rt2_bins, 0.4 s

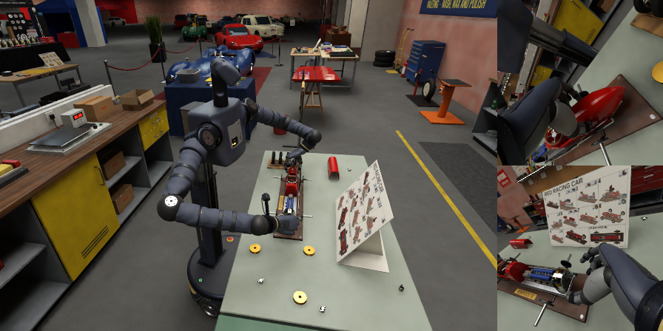R 475 -216 122, -21 79 -57, 96 27 1, 46, tips 15 5 124, 15 88 125, 6 43 74, -10 40 66, -21 39 59. L 361 183 110, 8 -33 -94, 97 26 -1, 30, tips 15 -15 124, 15 -74 125, 6 -45 63, -10 -43 56, -22 -42 51. Base. Camera 728 -1092 892, -39 78 -49, 90 43 -3

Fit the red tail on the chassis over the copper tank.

0 128 128 128 128 128 128 133 128 128 128 128 128 128 128 128 128 128 128 128 128 128 128 128 127 127 128 128 128 166 127 146 130 126 111 131 128 128 128 128 128 128 128 128 128 128 128 128
